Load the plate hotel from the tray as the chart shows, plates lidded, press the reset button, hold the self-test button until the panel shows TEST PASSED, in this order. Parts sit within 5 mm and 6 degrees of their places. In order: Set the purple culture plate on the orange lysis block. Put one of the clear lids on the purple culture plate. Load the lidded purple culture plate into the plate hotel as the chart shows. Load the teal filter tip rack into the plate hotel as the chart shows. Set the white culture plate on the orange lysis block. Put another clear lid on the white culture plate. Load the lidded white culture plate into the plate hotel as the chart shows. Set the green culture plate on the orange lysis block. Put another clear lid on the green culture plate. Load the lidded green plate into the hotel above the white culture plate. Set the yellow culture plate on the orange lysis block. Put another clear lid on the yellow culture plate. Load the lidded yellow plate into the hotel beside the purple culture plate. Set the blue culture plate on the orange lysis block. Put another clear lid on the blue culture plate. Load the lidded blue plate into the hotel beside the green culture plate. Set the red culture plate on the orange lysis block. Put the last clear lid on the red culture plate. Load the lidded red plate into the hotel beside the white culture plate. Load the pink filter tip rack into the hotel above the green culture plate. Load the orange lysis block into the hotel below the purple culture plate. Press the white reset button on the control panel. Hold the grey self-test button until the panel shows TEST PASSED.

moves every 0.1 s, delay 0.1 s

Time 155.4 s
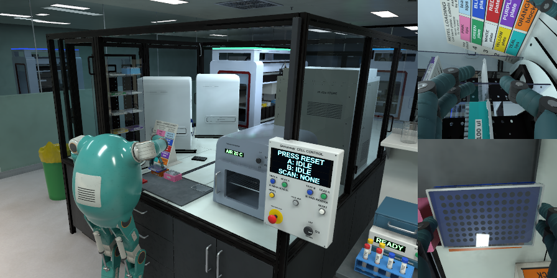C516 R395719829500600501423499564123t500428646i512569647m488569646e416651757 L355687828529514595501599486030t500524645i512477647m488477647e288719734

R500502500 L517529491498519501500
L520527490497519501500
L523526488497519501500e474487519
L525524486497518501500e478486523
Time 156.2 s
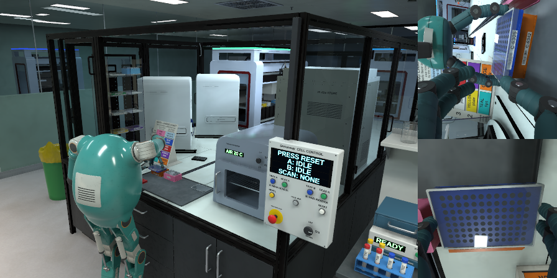C516 R395719829501600499423501564123t500428646i512569647m488569646e413650757 L376710816575520563489598481030t500524645i512477647m488477647e266710746

L519513490497512501500e498486525
L512509493498508501500
L506504497499504501500
L502500499
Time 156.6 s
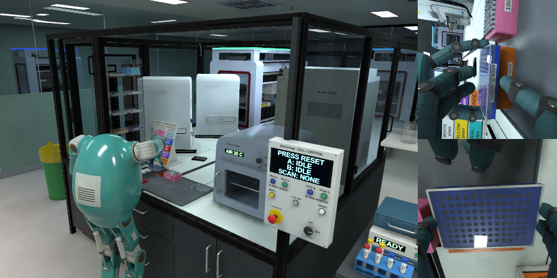C516 R395720829501600499423501564123t500428646i512569647m488569646e413650757 L385717811585524548484597480030t500524645i512477647m488477647e265705756

hold
L500500500
Rt500518504i500487503m500486503
Rt500506501i500496501m500495501
R500500501t500499500i500501500m500501500
R500499501t500498500i500502500m500502500
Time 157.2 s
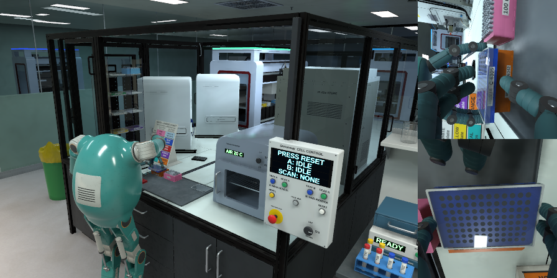C516 R395720829501600499423501564125t500427645i512569647m488569646e413650757 L385717811585524547483597480030t500524645i512477647m488477647e265705757

R500496500t500497500i500503500m500503500
R501491500t500497500i500504500m500504500
R501485499t500494498i500507498m500508498 L501500501
R503482496 L502503504500501500500
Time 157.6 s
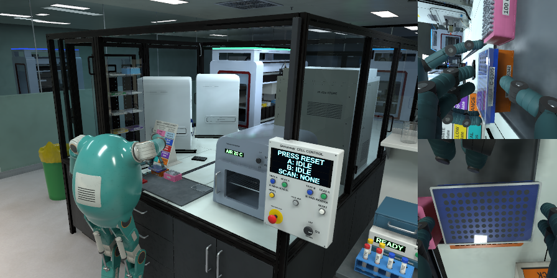C516 R395717829500600500423501564126t500423645i512574646m488574646e414650757 L385717811585524547483597480030t500524645i512477647m488477647e265705757

R509482492t500497498i500504498m500504498 L504506508
R518490483e544496492 L507508512
R527499475e554501485 L509508514500501500500
R533504469e556505479 L509507513
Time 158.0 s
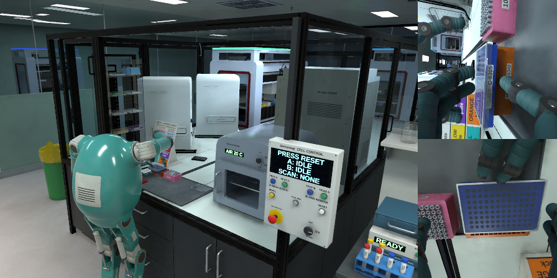C516 R401711823501600500423501564126t500420643i512579644m488579644e427647756 L388720815586524546483597480030t500524645i512477647m488477647e267704760

R535503466e554505475 L509504513
R535504465e548504472 L508503510
R535504466500501501500 L507501507
R532504469 L504501504
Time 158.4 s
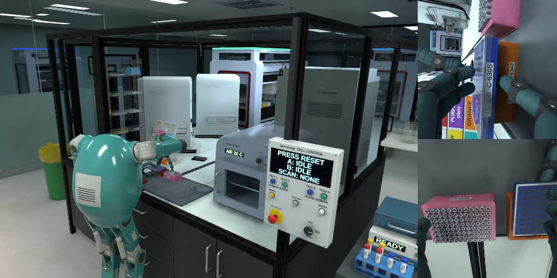C516 R417712809500600501424500564126t500420643i512579644m488579644e451649745 L391721820586524545483597480030t500524645i512477647m488477647e272703764

R529504472499500500500
R521502479
R514502486
R507501494
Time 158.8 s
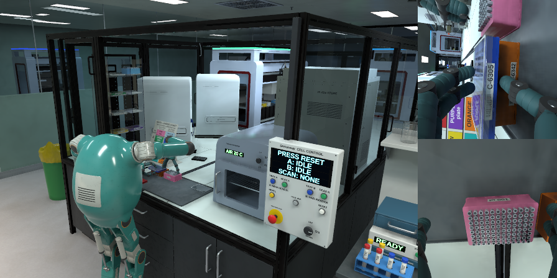C516 R428714798500600501424500565126t500420643i512579644m488579644e465650734 L392722821586524545483597480030t500524645i512477647m488477647e273702765

hold
hold
hold
L500500500501500499500t500496500i500505500m500505500
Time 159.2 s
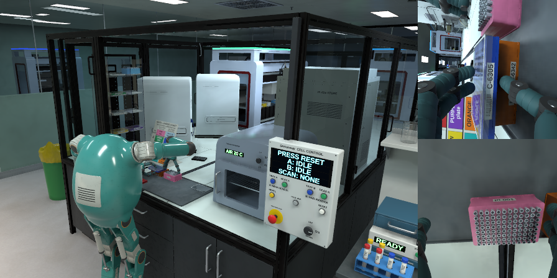C516 R429714797500600500424500565126t500420643i512579644m488579644e466650732 L392722821586524545483597480030t500524645i512477647m488477647e273702765

L500501500502500498500t500495500i500506500m500506500
L500501499502500498500
L500501500502500498500t500495500i500506500m500506500
L500501500503500498500t500495500i500506500m500506500
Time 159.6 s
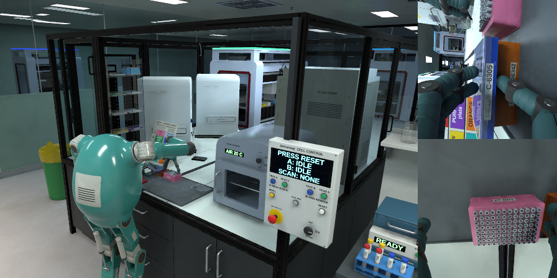C516 R429714797500600500424500565126t500420643i512579644m488579644e466650732 L392722820586521546485597483021t500520645i512482647m488482647e273704763

L499501500502500498500t500495500i500506500m500501500
L500501500501500499500t500495500i500503499m500500499
Lt500498499i500503498m500505498
Lt500493497i500508497m500511497
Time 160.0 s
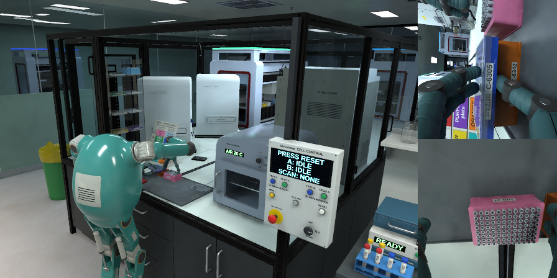C516 R429714797500600500424500565126t500420643i512579644m488579644e466650732 L392722820587518546488598486015t500516646i512485647m488482647e274705761

Lt500487494i500514495m500516495
Lt500482491i500516493m500518493
hold
Li500515494
L499496499501500499500
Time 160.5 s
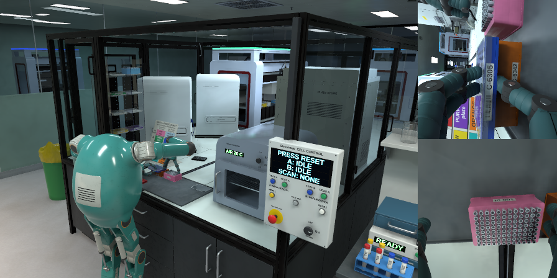C516 R429714797500600500424500565126t500420643i512579644m488579644e466650732 L392722821587518546488598486012t500515645i512487646m488485647e274705761

L498488498502500498500
L498476500503496498500t500482492
L497467503502490498500
L497463504501485499500
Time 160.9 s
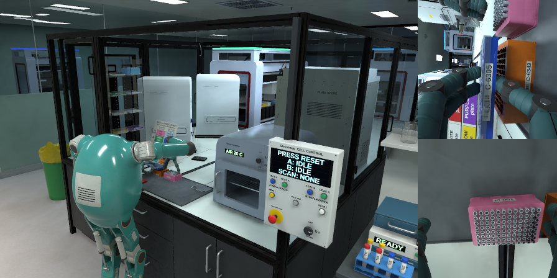C516 R429714797500600500424500565126t500420643i512579644m488579644e466650732 L391712821584514553491599488011t500514644i512486647m488485647e275708757

L497461506501483500500
L497460508501482500500
L497461508500481500500e540512484
L497462507500481500500e543508488
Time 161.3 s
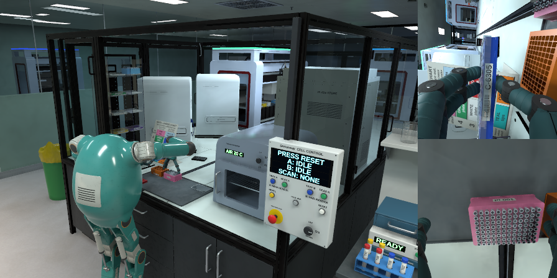C516 R429714797500600500424500565126t500420643i512579644m488579644e466650732 L389697824569513571494599487011t500514644i512486647m488485647e285714750

L498461508501481499500e545503492
L498461508500482499500e548499495
L498459508500482500500e549494499
L498459507500481501500e549489504
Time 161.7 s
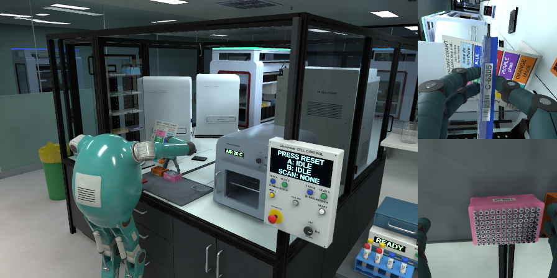C516 R429714797500600500424500565126t500420643i512579644m488579644e466650732 L387680828547513587498599485011t500514644i512486647m488485647e304716747

L498456508501481500500
L499454509502482500500
L499451510502483501500
L498449510502484501500
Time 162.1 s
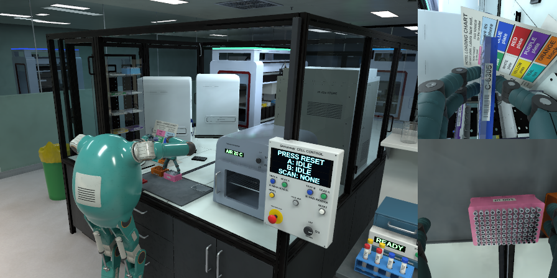C516 R429714797500600500424500565126t500420643i512579644m488579644e466650732 L386660832521512597502599487011t500514644i512486647m488485647e325709750

L499449510502485501500e535465523
L499448510503487501500e530463525
L499449510503489501500e520460531
R494500499 L499449510503489501500e515457533
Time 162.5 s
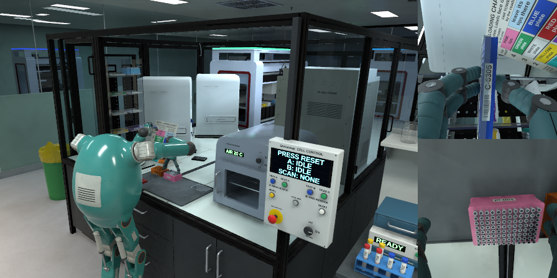C516 R429714797500600500424500565126t500420643i512579644m488579644e466650732 L385638837500509600503600491011t500514644i512486647m488485647e341694760

R486500499 L499448510504489502500e516455526
R473501498 L499450510503490502500e517456519
R461500497501500500500 L499448510503490501500e516454516
R453500496501500499500 L498449510503489501500e514452514
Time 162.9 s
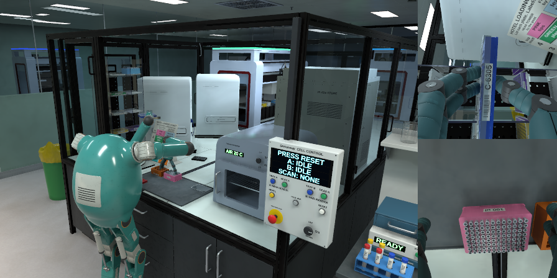C516 R420714796500600500424500565126t500420643i512579644m488579644e464650734 L384615841483505599501600496011t500514644i512486647m488485647e348674771

R450500496 L498449510503490502500e513452509
R447500496 L498450511503490502500e513451505
R447500496501500500500 L497451512503490501500t500483493i500516493
R447500496 L492453515503491501500
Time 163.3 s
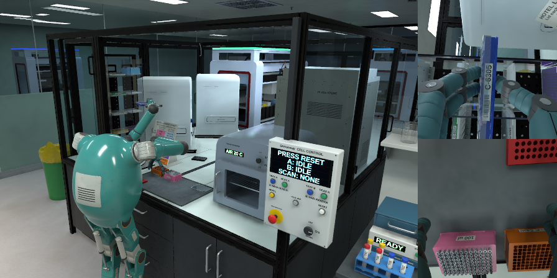C516 R398714794501600501424500565126t500420643i512579644m488579644e454652742 L382592846467500594499600500011t500514644i512486647m488485647e355652776

R448500496 L486454518502492501500
R449500496501500499500e465499518 L482461521501493501500
R452500497e465498516 L480467521500494500500
R462500498e471500511 L483476518500496500500
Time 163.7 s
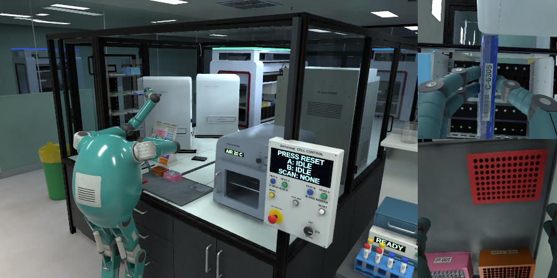C516 R375714792503600503424500565126t500420643i512579644m488579644e439653750 L376574854455497589498600502011t500514645i512486647m488485647e355630778

R475500498 L488483512501497500500
R487500498 L494491507
R495500499
hold
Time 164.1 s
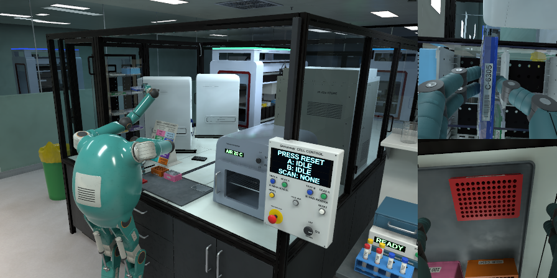C516 R365714792503600503424500565126t500420643i512579644m488579644e429653754 L371567859451497587498600502011t500514645i512486647m488485647e352619778

hold
R501507500t500504502i500497501m500499500 L494501505498500499500
R501516499t500505503i500495503m500496503 L486503512497500497500
R500526498500499500500m500496502 L479505518496501496500
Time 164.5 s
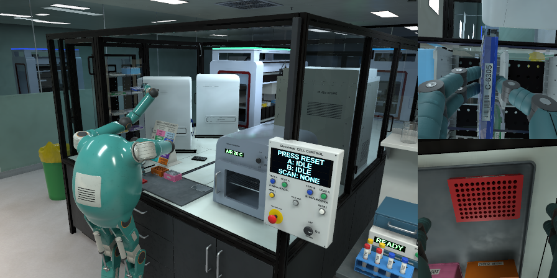C516 R365716792502600503424500565126t500421643i512578644m488578644e429654754 L369568860451499587499600501011t500514645i512486647m488485647e352619779

R500530498m500496502 L475507521495501495500
R500526499t500502501i500498501m500498501 L474508522496500494500
R500519500t500507503i500494502m500495502 L477508519496500495500
R500515500t500501500i500499500m500499501 L484508513
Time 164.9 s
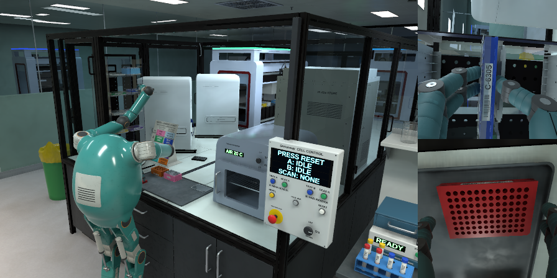C516 R365727791502600503423500564126t500425646i512574647m488575646e429660752 L358571869452509587507600494011t500514645i512486647m488485647e347618783

R500511499t500499499 L492507507499501499500
R500506500 L497505503
hold
hold
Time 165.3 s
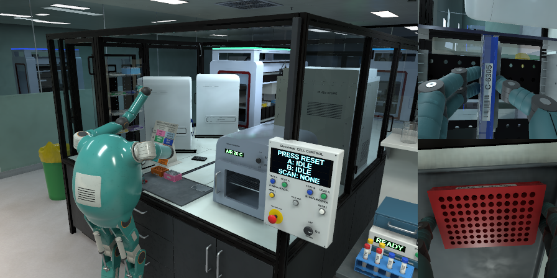C516 R365731791502600503423500564126t500425645i512573647m488574647e428663752 L355573872453511588509599492011t500514645i512486647m488485647e344620785

hold
Rt500506500i500496500m500495500 L500499499
R501500500
R501500501t500505500i500496499 L500499499
R501500501t500500501i500501500m500501500
R500499501t500508503i500495502m500495502
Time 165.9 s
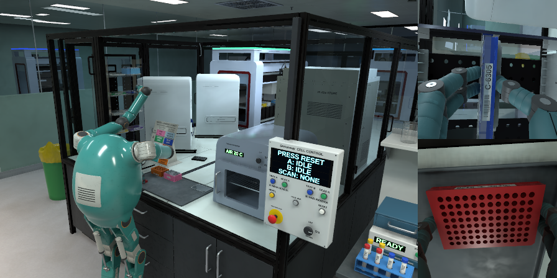C516 R365732791502600503423500564123t500429645i512570647m488570647e428663752 L355573872453511588509599492011t500514645i512486647m488485647e344620785

R500497500t500517505i500488504m500488504
R500491500t500523504i500482504m500482504
R500482500
R501470500
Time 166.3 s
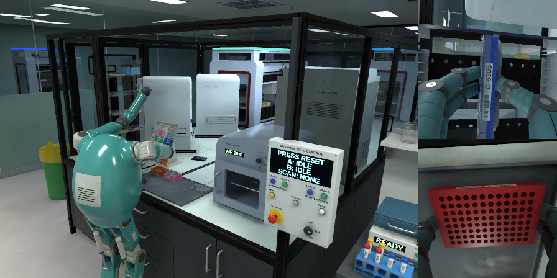C516 R365730791502600503423500564121t500432647i512569647m488569647e428662752 L355573872453511588509599492011t500514645i512486647m488485647e344620785

R503463503
R512469514e506479503
R523481527e507483502
R531491535e505489501 L500500500
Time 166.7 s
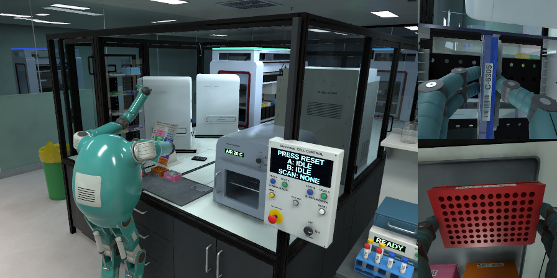C516 R368716794502600503423500564120t500432646i512569647m488569648e431654753 L355573872453511588509599492011t500514645i512486647m488485647e344620785

R534497539
R534498539
R530500535
R523500527
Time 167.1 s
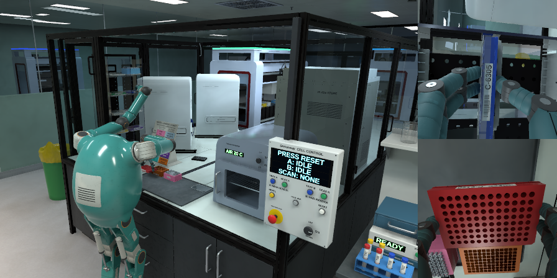C516 R382714811502600502423500564120t500432646i512569647m488569648e431651754 L355573872453511588509599492011t500514645i512486647m488485647e344620785

R515500518
R507500508
R502500502
hold
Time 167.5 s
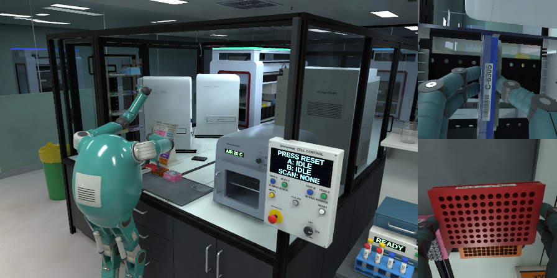C516 R389714819502600502423500564120t500432646i512569647m488569648e429650755 L355573872453511588509599492011t500514645i512486647m488485647e344620785

R500500500
R500500501
R505503506 L500500501501500499500
R510506512
R513509516
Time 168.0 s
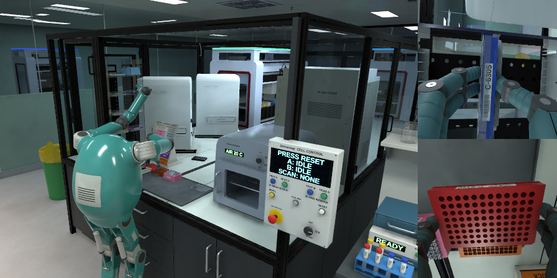C516 R390714820502600503423500564120t500432646i512569647m488569648e428650755 L355573872453511588510599493011t500514645i512486647m488485647e344620785

R514510517
R510512512 L500500500
R504512505
R500507501
